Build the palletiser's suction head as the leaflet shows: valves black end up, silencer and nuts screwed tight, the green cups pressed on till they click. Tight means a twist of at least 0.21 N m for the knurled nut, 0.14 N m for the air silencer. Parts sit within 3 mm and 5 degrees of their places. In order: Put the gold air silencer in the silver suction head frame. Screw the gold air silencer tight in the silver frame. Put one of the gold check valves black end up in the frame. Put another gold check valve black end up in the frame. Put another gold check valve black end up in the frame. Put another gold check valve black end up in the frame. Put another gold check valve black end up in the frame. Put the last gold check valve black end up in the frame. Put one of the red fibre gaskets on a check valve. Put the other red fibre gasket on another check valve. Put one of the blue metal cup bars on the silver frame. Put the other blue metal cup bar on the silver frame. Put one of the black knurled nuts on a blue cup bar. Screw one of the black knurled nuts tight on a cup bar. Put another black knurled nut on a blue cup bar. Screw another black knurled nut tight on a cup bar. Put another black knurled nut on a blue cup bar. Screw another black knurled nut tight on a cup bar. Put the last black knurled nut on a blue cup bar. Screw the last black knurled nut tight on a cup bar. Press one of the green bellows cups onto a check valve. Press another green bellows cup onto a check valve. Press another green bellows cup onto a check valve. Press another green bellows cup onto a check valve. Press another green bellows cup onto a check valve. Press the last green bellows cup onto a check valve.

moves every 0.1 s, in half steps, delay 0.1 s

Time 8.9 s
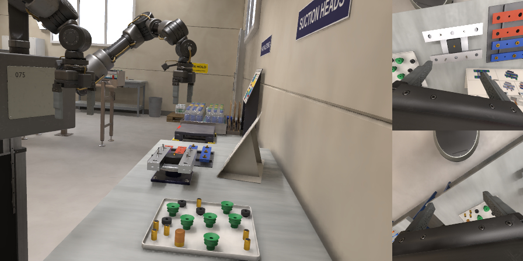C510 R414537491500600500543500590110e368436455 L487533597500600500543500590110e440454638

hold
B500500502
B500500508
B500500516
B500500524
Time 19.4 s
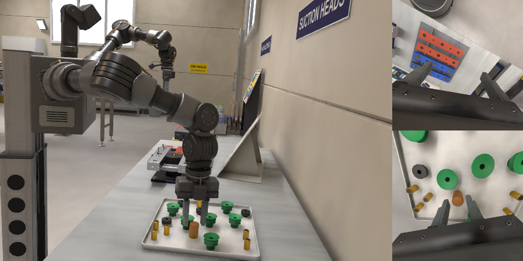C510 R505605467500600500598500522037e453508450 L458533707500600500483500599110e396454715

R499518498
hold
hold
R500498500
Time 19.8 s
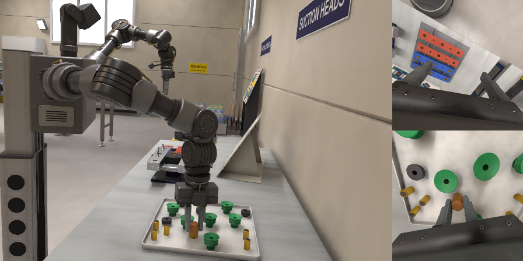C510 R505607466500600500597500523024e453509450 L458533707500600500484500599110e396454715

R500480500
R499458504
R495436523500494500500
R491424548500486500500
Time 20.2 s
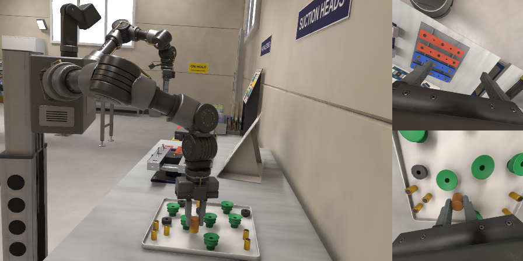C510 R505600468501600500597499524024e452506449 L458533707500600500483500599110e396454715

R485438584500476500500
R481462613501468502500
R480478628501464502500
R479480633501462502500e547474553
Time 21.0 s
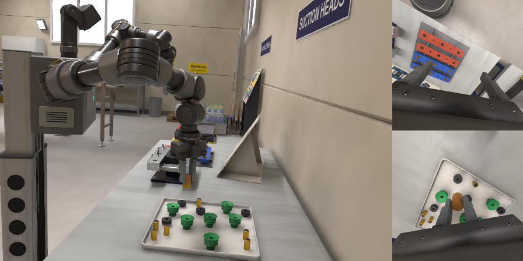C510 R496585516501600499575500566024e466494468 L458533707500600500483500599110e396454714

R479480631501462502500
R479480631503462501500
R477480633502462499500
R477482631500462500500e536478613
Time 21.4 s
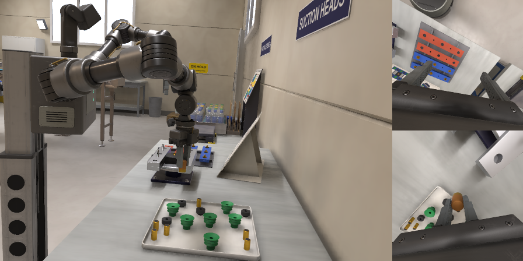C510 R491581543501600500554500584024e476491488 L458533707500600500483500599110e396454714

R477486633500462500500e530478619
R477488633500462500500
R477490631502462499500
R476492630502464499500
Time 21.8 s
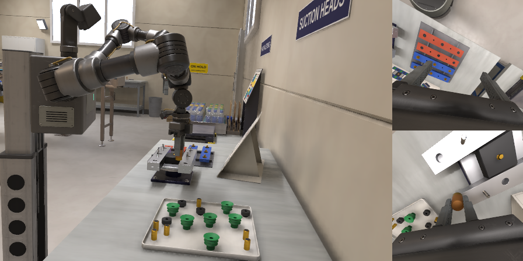C510 R486579570501600500529500596024e480487514 L458533707500600500483500599110e396454714

R480494616500468500500
R482496600500470500500
R487496570502478499500
R492496543502488499500
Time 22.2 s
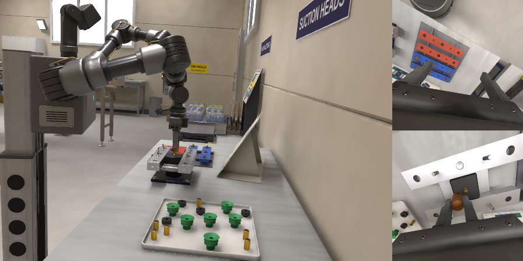C510 R482578591501600500509500600024e479487534 L458533707500600500483500599110e396454714

R498498518
R499500504500498500500
hold
hold
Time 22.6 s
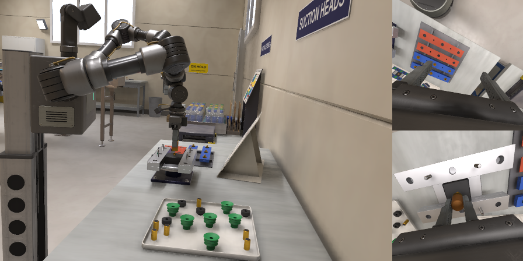C510 R482578594501600500506500600024e479487536 L458533707500600500483500599110e396454714

hold
R500504500
R499512498
R499516498
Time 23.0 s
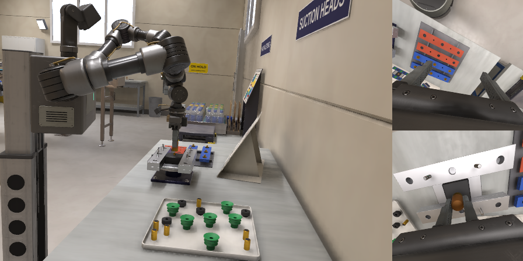C510 R482579594501600500506500600024e479488536 L458533707500600500483500599110e396454714

R500516500
R500512500
R498510501
R500506500
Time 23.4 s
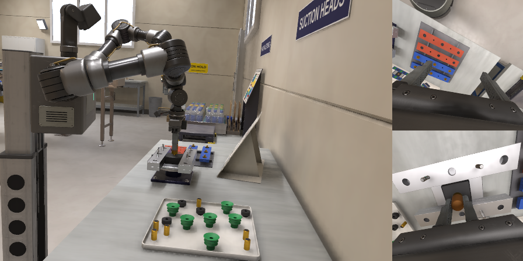C510 R482582594501600500506500600024e480489537 L458533707500600500483500599110e396454715

hold
hold
hold
R499504498500550500500
R499504498500600500500e501504502
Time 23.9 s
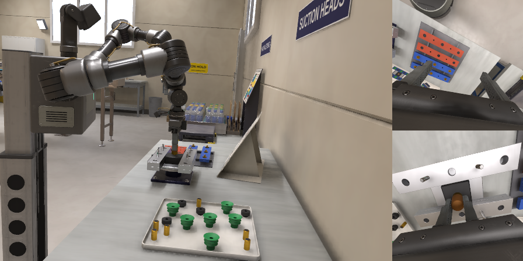C510 R482582594501600500509500600024e480490537 L458533707500600500483500599110e396454715

R499504498500624500500e499498503
R499504498500626500500
R499504498500626500500e500502500
R499504498500626500500
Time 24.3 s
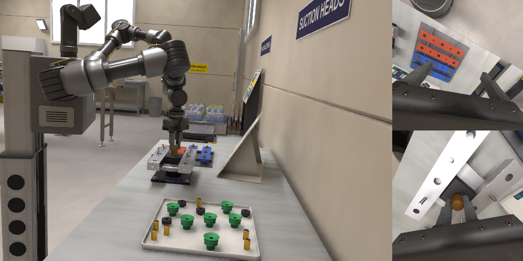C510 R482582594501600500582500558024e480490537 L458533707500600500483500599110e396454714

R499504498500626500500e499496503
R499504498500628500500e500498500
R499504498500628500500e502504499
R499504498500626500500e501502497
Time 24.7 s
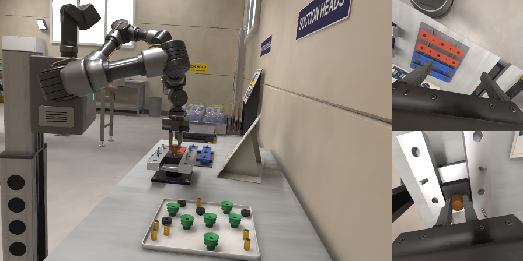C510 R482582594500600499596500472024e480490537 L458533707500600500483500599110e396454714

R499504498500626500500
R499504498500628500500e498496501
R499504498500628500500
R499504498500626500500e501504497
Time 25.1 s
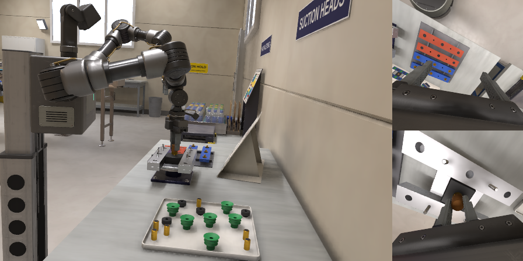C510 R482582594500600499538500408024e480490537 L458533707500600500483500599110e396454714

R499504498500628500500e500500500
R499504498500626500500
R499504498500626500500e500500500
R500504500500626500500e500500500
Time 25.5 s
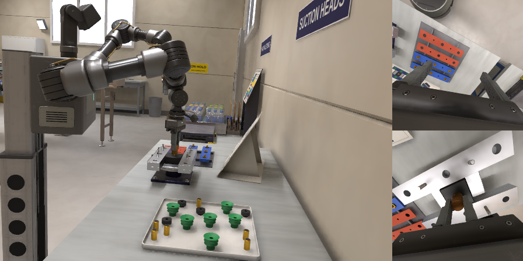C510 R482582594499600500451500413024e480491537 L458533707500600500483500599110e396454714

R500504500500628500500e502506499
R500504500500628500500e501502497
R500504500500628500500
R500504500500626500500e499498503
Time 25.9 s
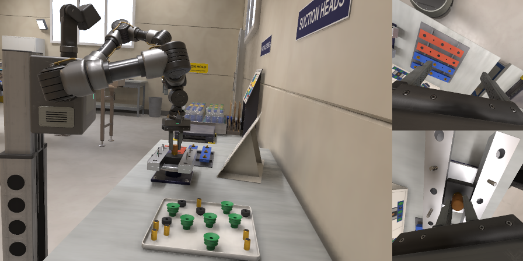C510 R482582594500600500401500484024e480491536 L458533707500600500483500599110e396454714

R500504500500626500500e500498500
R500504500500622500500
R500504500500602500500
R500504500500574500510
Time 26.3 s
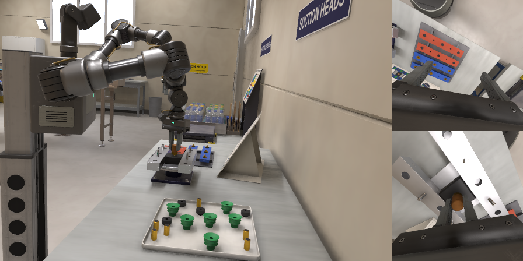C510 R482582594500600500424500565024e481492536 L458533707500600500483500599110e396454715

R500504500500540500500e502506499
hold
hold
R499500498500492500500
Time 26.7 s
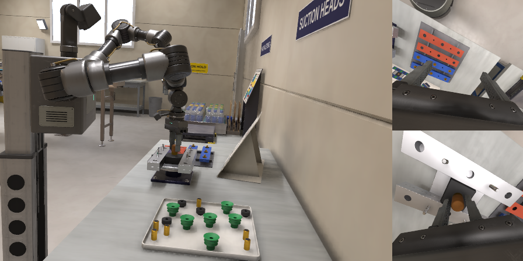C510 R482583594500600500442500581034e481493536 L458533707500600500483500599110e396454715

R499500498500450500500
R500500500500404500500
R500498500500380500500e491474505
R500498500500376500500
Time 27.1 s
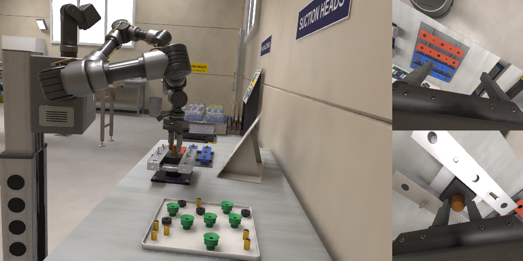C510 R482583594500600500412500548034e480491537 L458533707500600500483500599110e396454715

R500500500500374500500
R500500500500376500500e491474510
R500500500500376500500
R500498500500374500500
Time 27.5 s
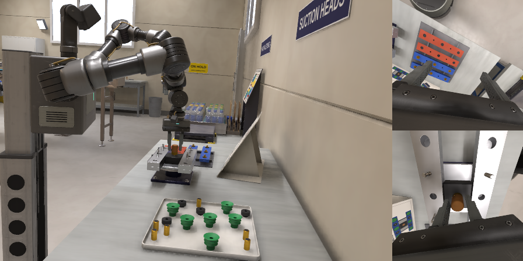C510 R482583594500600500408500462034e478485539 L458533707500600500483500599110e396454715

R498500501500374500500e487474511
R500500500500374500500
R499500498500374500500
R499500498500374500500e487474511
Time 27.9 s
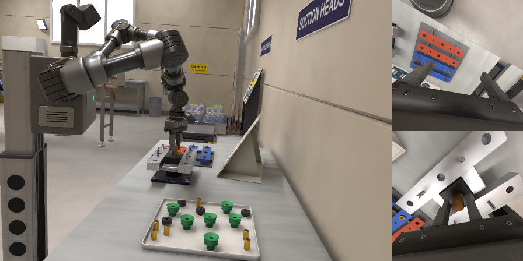C510 R482583594499600499472499404034e475481541 L458533707500600500483500599110e396454714

R500500500502374499500
R500498500500374500500
R500498500500374500500e483474517
R500500500500374500500e489482510
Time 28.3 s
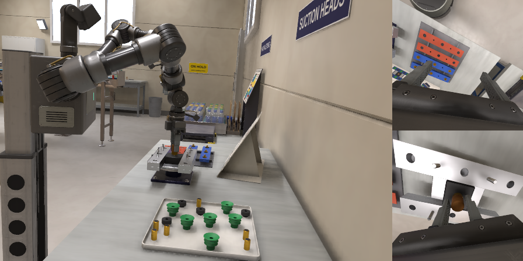C510 R482583594500600499558499419034e472475544 L458533707500600500483500599110e396454714

R500500500500374500500
R500500500500374500500e501500497
R499500498500376500500
R500500500500376500500e502502495
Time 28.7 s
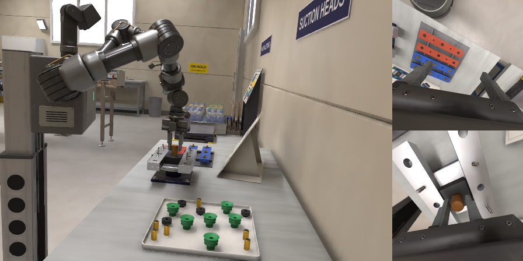C510 R482583594500600499600500495034e471474545 L458533707500600500483500599110e396454714

R500500500500374500500
R500500500500378500500e502502495
R499500498500408500500e506506492
R500500500500440500466
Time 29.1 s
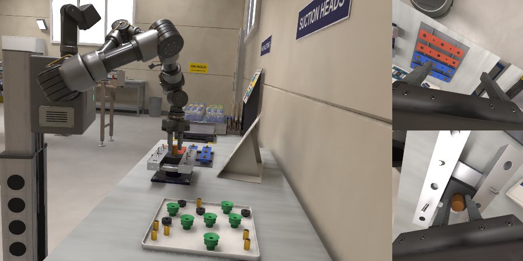C510 R482583594501600500569500572034e472474544 L458533707500600500483500599110e396454714

R502500499500470500500
hold
hold
R500500500500510500500
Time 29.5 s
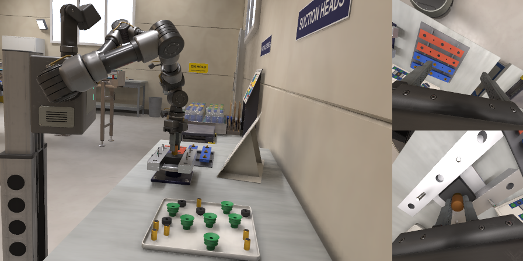C510 R482583594501600500554500584025e472474544 L458533707500600500483500599110e396454714

R500500500500550500500
R500500500500596500500
R500500500500620500500
R500500500500626500500
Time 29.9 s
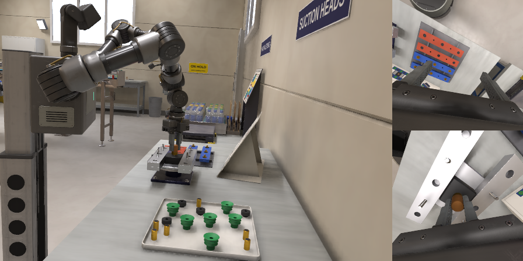C510 R482583594501600500585500552025e474478542 L458533707500600500483500599110e396454714

R500500500500624500500
R500500500500626500500e512522487
R500500500500626500500
R500500500500626500500
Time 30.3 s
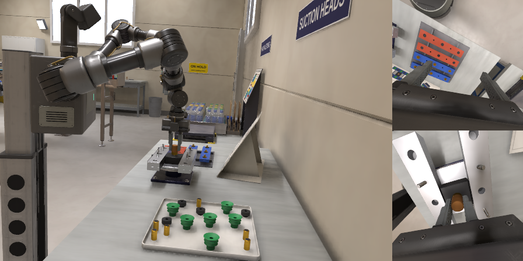C510 R482583594500600499594500465025e477483540 L458533707500600500483500599110e396454714

R500500500502624499500
R500500500502624499500e509520488
R500500500500626500500
R500500500500626500500
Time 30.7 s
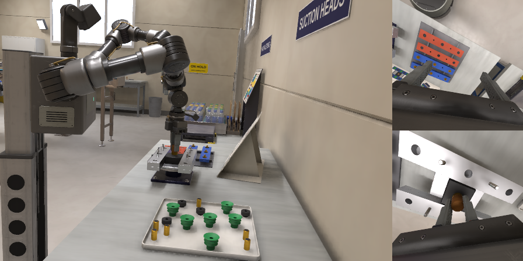C510 R482583594500600499532499405025e479488538 L458533707500600500483500599110e396454714

R500500500502626499500
R500500500500626500500e504508494
R500500500500626500500e500498500
R500500500500626500500
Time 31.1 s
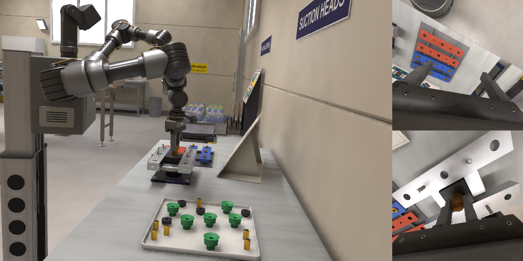C510 R482583594499600500446499416025e480491537 L458533707500600500483500599110e396454714

R500500500500626500500e499498498
R500500500500624500500
R500500500500624500500e499496498
R499500498500626500500e499496498
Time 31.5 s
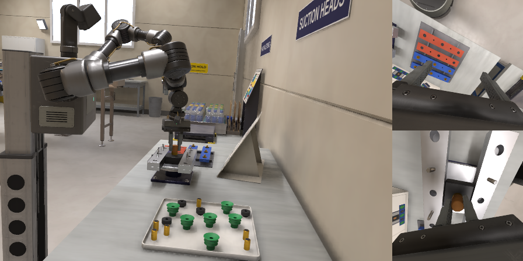C510 R482583594500600500401500490025e480492537 L458533707500600500483500599110e396454714

R500500500500626500500
R499500498500622500500e504512494
R499500498500594500500
R500500500500558500510e497490503
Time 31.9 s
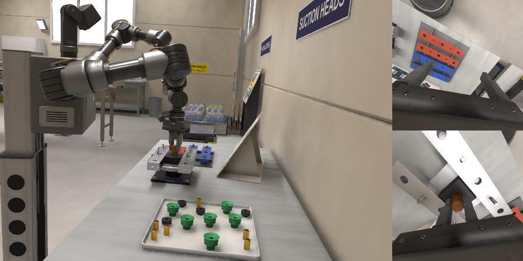C510 R482583594500600500428500569025e481493536 L458533707500600500483500599110e396454714

R500498500500528500500
hold
hold
R499500498500500500500
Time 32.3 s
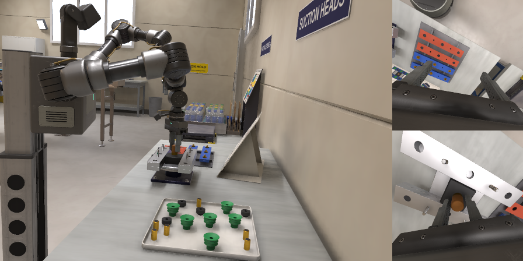C510 R482583594500600500442500581035e480491537 L458533707500600500483500599110e396454714

hold
hold
R500500500
hold
hold
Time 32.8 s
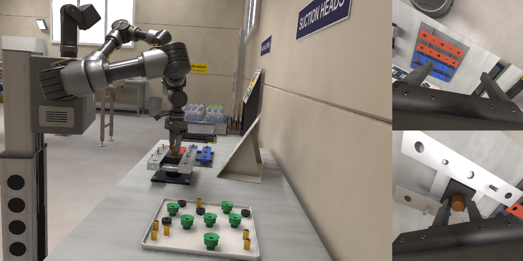C510 R482583594500600500442500581035e480491536 L458533707500600500483500599110e396454714

R500500500500450500500
R500500500500400500500e492478507
R500500500500376500500
R498498501500374500500
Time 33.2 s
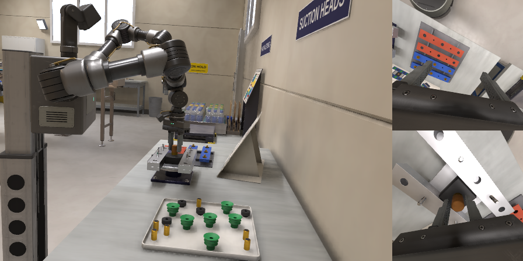C510 R482583594500600500408500538035e479488537 L458533707500600500483500599110e396454714

R500498500500374500500e489472510
R500500500500374500500
R499500498500376500500
R497500499500374500500e487472511
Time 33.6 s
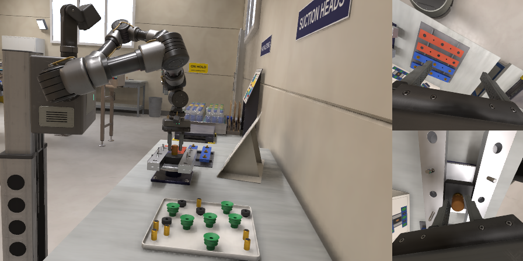C510 R482583594499600500413499451035e477483540 L458533707500600500483500599110e396454714

R500498500502374499500
R500498500502374499500
R500500500500374500500e486476515
R500500500500374500500
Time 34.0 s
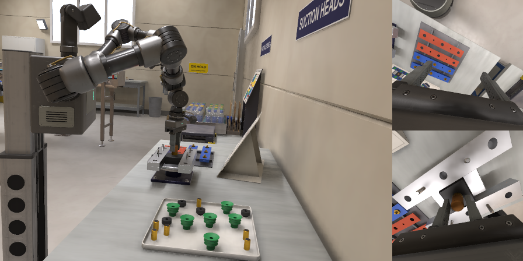C510 R482583594499600500484500401035e474478542 L458533707500600500483500599110e396454714

R500500500500376500500
R500500500500376500500e492488507
R500500500500374500500
R502498499502374499500e499498498
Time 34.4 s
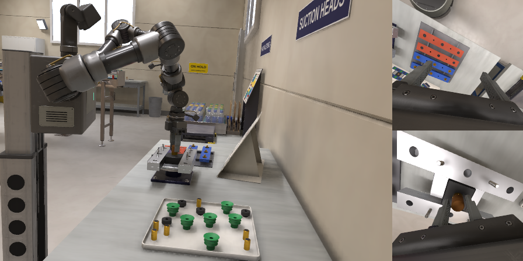C510 R482583594500600499567500426035e472475545 L458533707500600500483500599110e396454715

R499500498502374499500
R499500498500376500500e502504495
R500500500499374498500
R500500500500374500500e503504497
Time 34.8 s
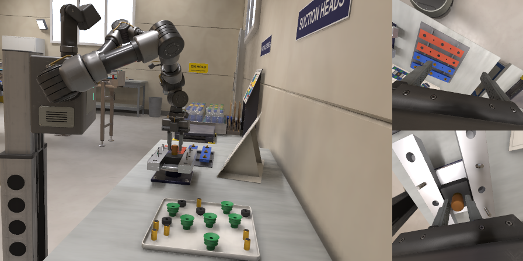C510 R482583594500600500600500506035e472475545 L458533707500600500483500599110e396454714

R500500500500374500500
R500500500500380500500e504504494
R499500498500408500500
R499500498500442500466
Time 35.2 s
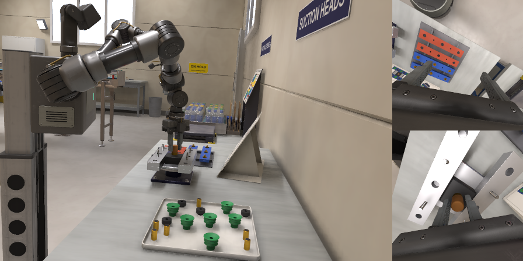C510 R482583594500600500565500576035e472475544 L458533707500600500483500599110e396454714

R500500500500472500500
R500498500500490500500
hold
hold
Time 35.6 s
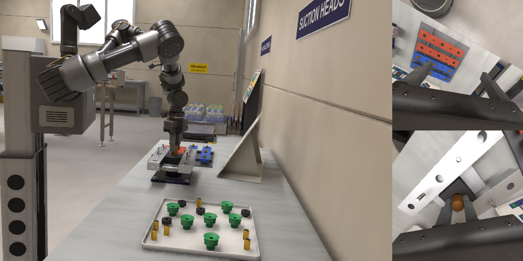C510 R482583594500600500554500584025e472474544 L458533707500600500483500599110e396454714

hold
R500498500500508500500
R500498500500550500500
R500498500500596500500
R500500500500620500500
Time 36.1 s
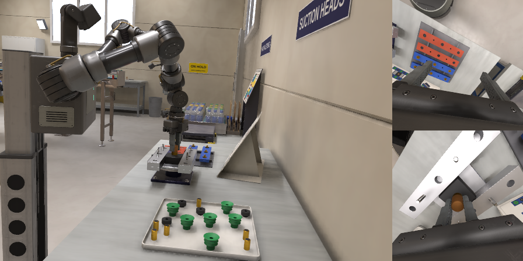C510 R482583594500600500572500569024e473476543 L458533707500600500483500599110e396454714

R500500500500624500500
R500498500500626500500
R500498500500626500500
R499498498500628500500e511522490
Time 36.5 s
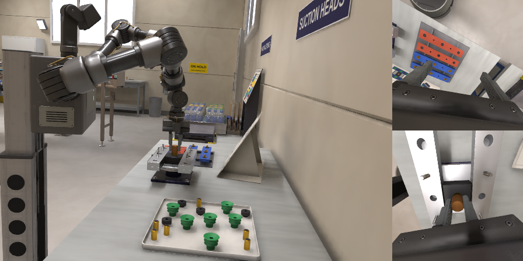C510 R482583594500600499599500488024e476482540 L458533707500600500483500599110e396454714

R499498498500626500500
R500498500500626500500
R500498500500624500500
R500498500500626500500e507518491
